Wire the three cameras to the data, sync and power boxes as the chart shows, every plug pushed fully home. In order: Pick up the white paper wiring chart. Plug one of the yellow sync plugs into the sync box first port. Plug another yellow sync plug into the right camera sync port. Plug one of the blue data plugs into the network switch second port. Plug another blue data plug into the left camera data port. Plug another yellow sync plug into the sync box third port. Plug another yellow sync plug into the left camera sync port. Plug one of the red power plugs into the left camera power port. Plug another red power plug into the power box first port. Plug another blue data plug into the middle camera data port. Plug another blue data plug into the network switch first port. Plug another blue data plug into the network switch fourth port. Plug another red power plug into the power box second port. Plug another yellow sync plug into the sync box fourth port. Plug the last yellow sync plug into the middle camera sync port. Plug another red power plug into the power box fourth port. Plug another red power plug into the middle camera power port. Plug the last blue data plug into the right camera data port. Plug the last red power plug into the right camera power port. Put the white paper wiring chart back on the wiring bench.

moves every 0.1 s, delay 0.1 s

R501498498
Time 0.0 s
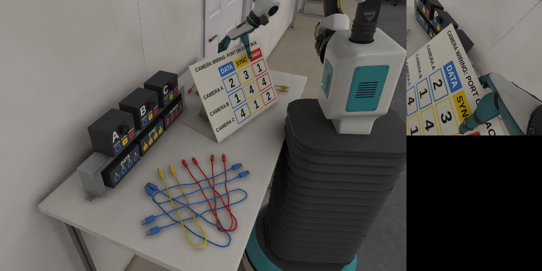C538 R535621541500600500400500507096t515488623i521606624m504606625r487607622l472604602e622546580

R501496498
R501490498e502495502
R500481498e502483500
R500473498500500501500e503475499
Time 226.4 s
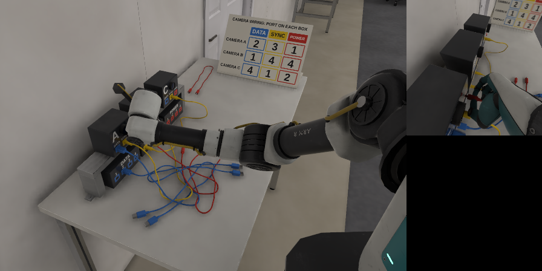C538 R449649440451587502544524586001t517535606i519556608m506545564r490543557l478542551e539610383

R499498501m500500499
R499498501
R498498502
R497497502
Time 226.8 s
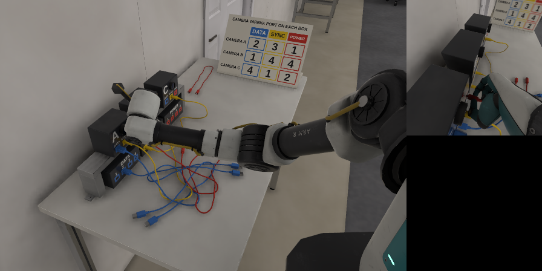C538 R449649440451587502545523586001t517535606i518556608m507545563r489543556l478542551e538609383

R497497502
R497497502
R497497502
R497497502
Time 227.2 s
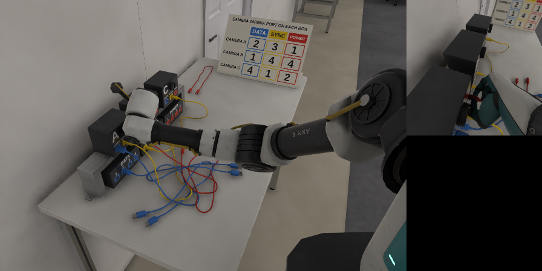C538 R448649441451587502545523586001t517535606i518556608m507545563r489543556l478542551e536609382

R497497502
hold
R497497502
hold
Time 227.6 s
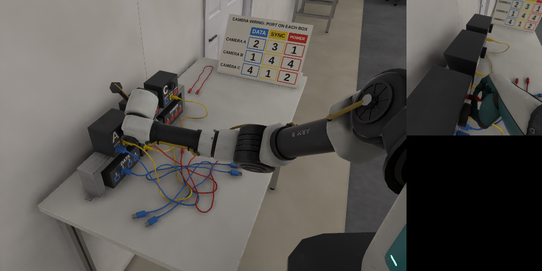C538 R448649441451587502545523586001t516535606i518556608m507545563r489543556l478542551e535609381

hold
R501497501
R503498500t503517490i504483488
R503498500t501506497i501493497
R503498500t500499500i500501500
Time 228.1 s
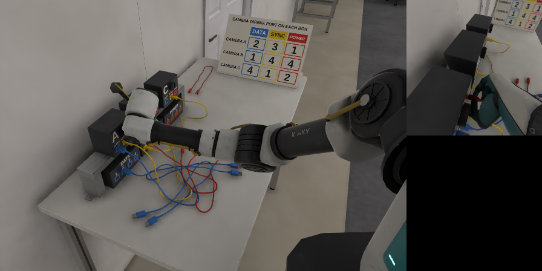C538 R448649441451587502544523586001t516535606i518556609m507545563r489543556l478542551e536609382

Rt500497500i500503500
Rt500495500i499505500
Rt501494501i499507499m500499505r500500502l501498502
Rt501496500m500499506r500498507l500499502
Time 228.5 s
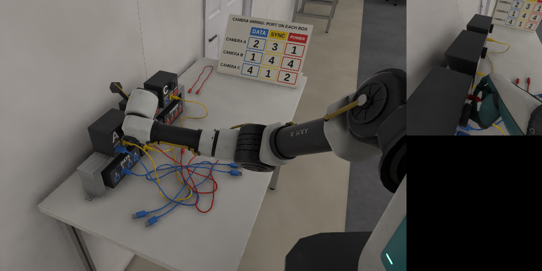C538 R447649441451587502544524586009t516530606i518562608m507545564r489543557l478541552e536609382

Rt502497500i500502499m500500506l501498505
R505497499m500500506r500500502l500500504
R507493499t500501500i500499500m500499505r500500502l500499502
R510488499t500503500m500499504r500500502l500500502
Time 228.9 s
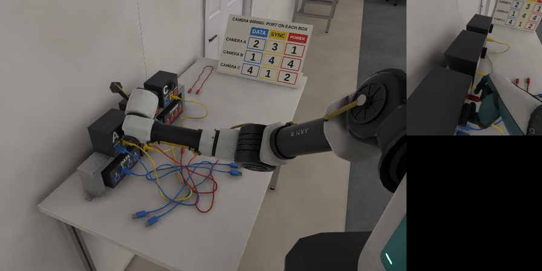C538 R448647441451587502544523586011t518528606i518564608m507543573r490541563l478540556e537609383

R518483498
R525482496r500500502
R528485494l501500502
R526490493
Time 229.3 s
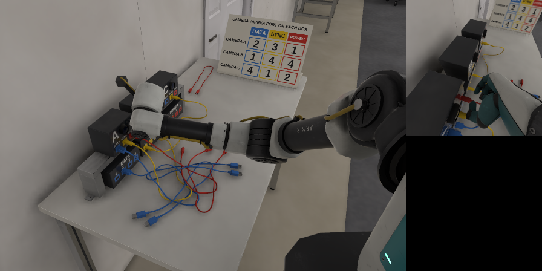C538 R456642439451587502544523587008t518531606i518564608m507543574r490541565l478540559e547607389

R518494495r500499501
R511497498
hold
hold
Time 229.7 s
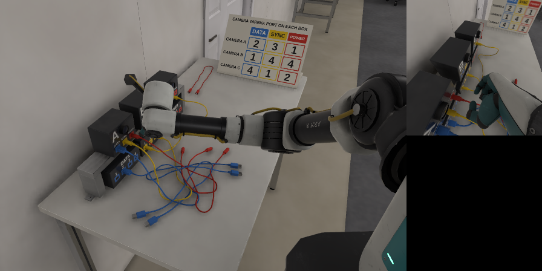C538 R459641438451587502544523586008t518531606i518564608m507543574r490540566l479540559e552606393

hold
hold
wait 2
R512501501502504499500t500498500i500502500
R521504502504508497500
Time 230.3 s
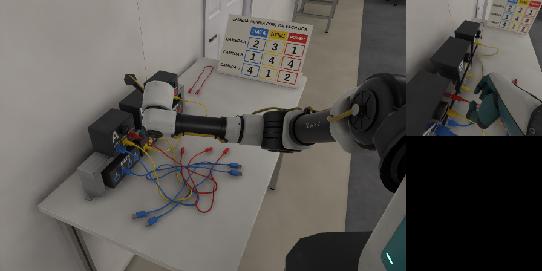C538 R460641438451587503546523586009t518530606i518564608m507543574r490540566l479540559e553606393

R531507503506512496500i500501500
R537508504508514495500
R542509505508516495500
R543510505508516495500
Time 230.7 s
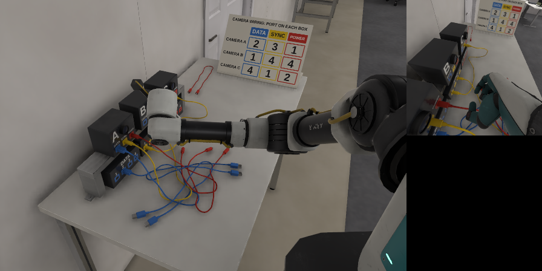C538 R470644440458589517559513580011t518529606i518565608m507543574r490540566l479540559e558608392

R541511506508517495500
R538512506508517495500
R532516508507517497500
R526521510507517499500
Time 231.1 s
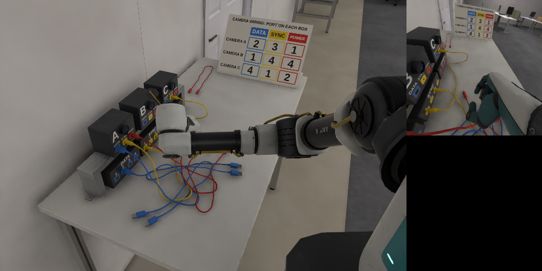C538 R485649443470589534576501565011t518529606i518565608m507543574r490540566l479540559e562611390

R514527514505515502500
R503530515503512504500
R496528515501507503500
R495524512501503502500
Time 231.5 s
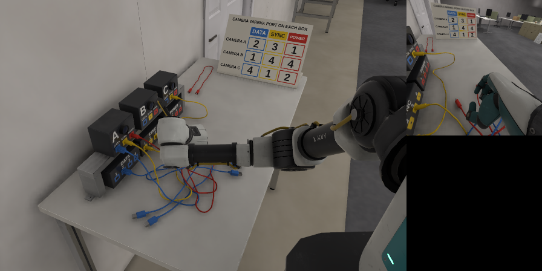C538 R489661449475586544587500549011t518529606i518565608m507543574r490540566l479540559e555615383

R498514507
hold
hold
hold
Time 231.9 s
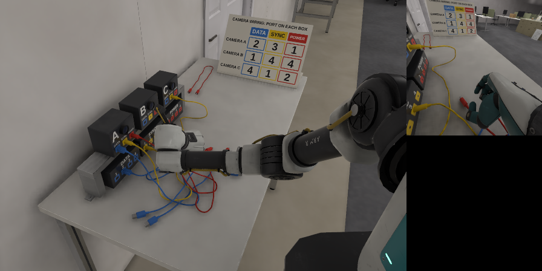C538 R487666452475586545588500548011t518529606i518565608m507543574r490540566l479540559e552616381

hold
hold
R499509507500498500500t499497500i499503500
R496520515500497500500
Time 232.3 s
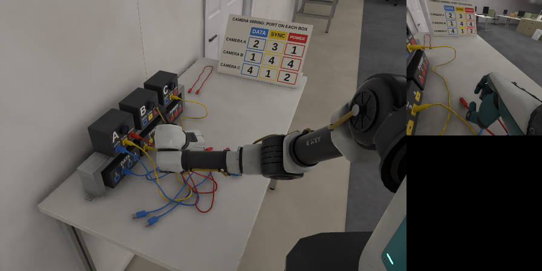C538 R487667453475586545587500549012t517528606i517566608m507543574r490540566l479540559e551616381

R495524516i500502500
R497520511
R500515504
R503510500
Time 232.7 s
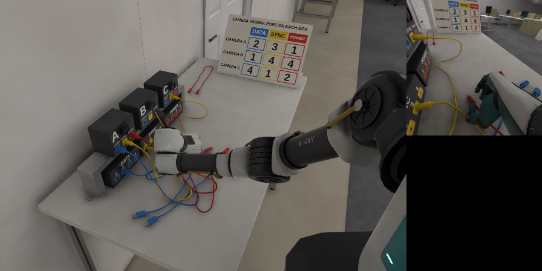C538 R484676458474586544586500551015t517526606i517568608m507543574r490540566l479540559e541615378

R504506498
R505503498
Rl500499500
hold
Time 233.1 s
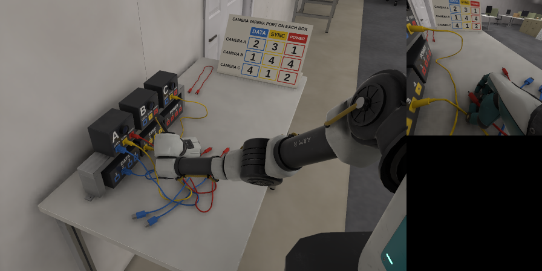C538 R484679458474586544586500551015t517526606i517568608m507543574r490540566l479540559e539615377

hold
R504498498t500505501i500495500
hold
Rt500504500i500495500
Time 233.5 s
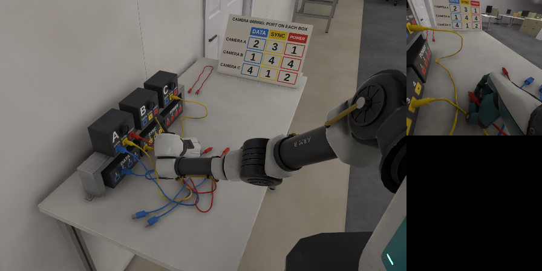C538 R484679458474586544586500551012t517527607i517566608m507543574r490540566l478539559e539615377

Rt500503500i501495500
Ri501495500
Rt500503500i501495500
Rt500501499i500499499
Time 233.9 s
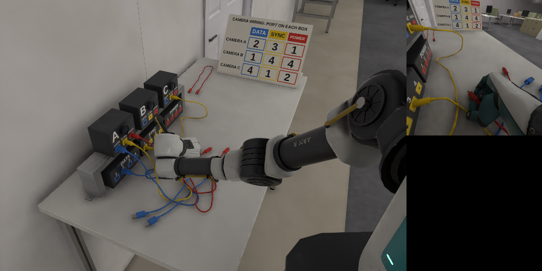C538 R484679458474586544586500551006t518531607i518559608m507543574r490540566l478539559e539615376

Rt500502498i500497498r500500499
Rt500505497i501495497m500500497r500500497l501501498
Rt500506497i501493497l501501497
Rm500500497r500500497
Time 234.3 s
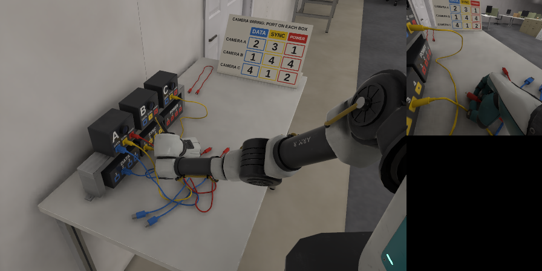C538 R484679458474586544586500551003t518533605i519558607m507543572r490540564l479539558e539615376

Rt500505499i501494498m500500497r500500497l501500498
Rm500500497r500500497l500500498
Ri501493497m500500497r500500497l500500498
Rt500505498m500500497r500501497l500500498
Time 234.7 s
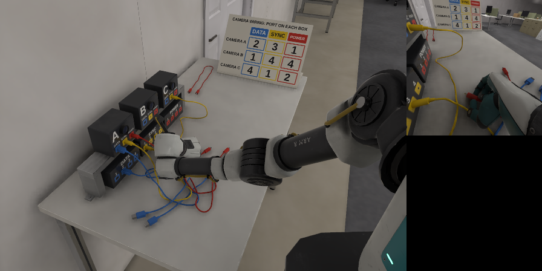C538 R484679458474586544586500551002t518534606i519557608m507543568r490540561l479540555e539615377

hold
Ri501493497m500500497r500501497l500501498
Rt500503499i501495498
Rt500504499m500501498r500501498
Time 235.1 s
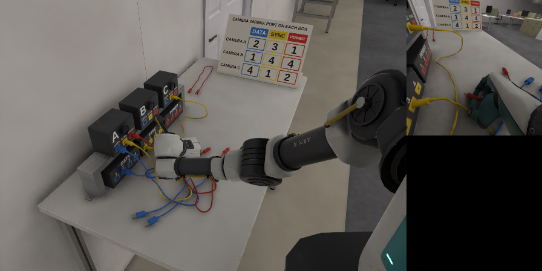C538 R484679458474586544586500551002t518534606i518557608m507543565r490541558l479540553e539615376

Rt500504498i501494497l500501499
Rt500505498i501493497m500501499r500502499l500501499
R504496498t501509496i502490495
R504493498t501511495i502488494
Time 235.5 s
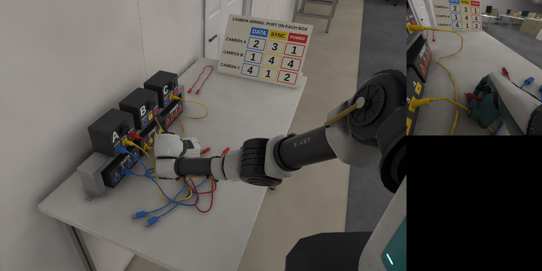C538 R484679458474586544586500551002t518534606i518557608m507545563r490542556l478542551e539615376

R504486498t501509496i502490495
R504479499500501501500t501506497i502493496
R505474499501499500500t501505498i501494497m500500499
R509474499502495496500
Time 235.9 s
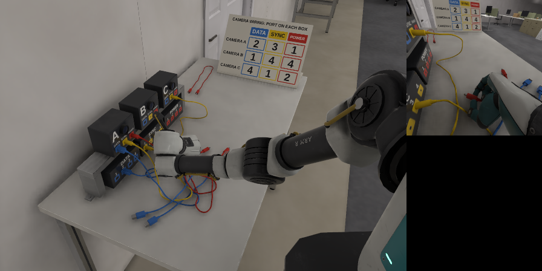C538 R484674458474586544586500550002t517534606i519557609m507545563r490543556l478542551e543615379

R514478499503490492500
R516486498503486490500
R516492497503484489500
R515495495503483489500
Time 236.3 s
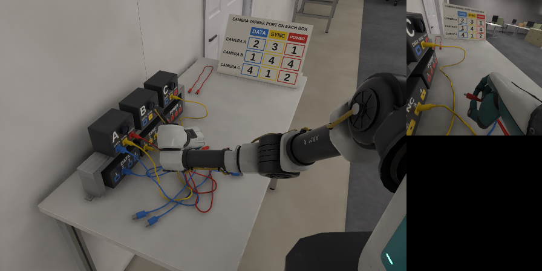C538 R488667458477587543577489563002t518534606i518557609m507545562r490543556l478542551e554616383

R511495495502482491500
R505495494501481493500
R499495489499481494500
R493494481497481494500
